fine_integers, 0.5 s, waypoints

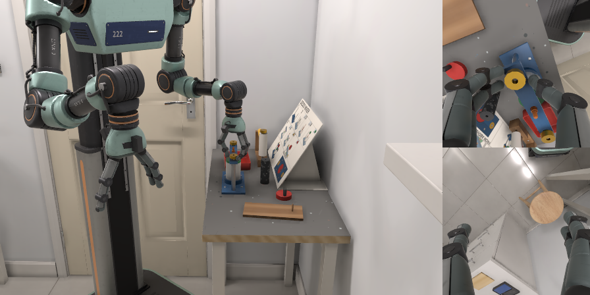R 493 -347 293, 0 0 -100, 0 100 0, 126, tips 0 -75 146, 12 74 147, -12 74 147. L 304 260 154, 0 0 -100, -99 -16 0, 34, tips 0 26 146, 12 -25 147, -12 -25 147. Base. Camera 1135 -818 672, -60 73 -34, 77 64 0
49262,-34700,29288,3,-31395,-15,12610,0,-7490,14558,1151,7365,14673,-1152,7365,14673,30449,26006,15403,-23935,20324,-16,3399,0,2603,14564,1151,-2508,14656,-1152,-2504,14675,0,0,0

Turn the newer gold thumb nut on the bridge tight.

49246,-34703,29300,4,-31406,6,12610,0,-7487,14559,1151,7362,14674,-1151,7362,14674,30576,25852,15403,-31081,4546,45,3409,0,2609,14559,1151,-2466,14652,-1151,-2514,14669,-6,-9,1
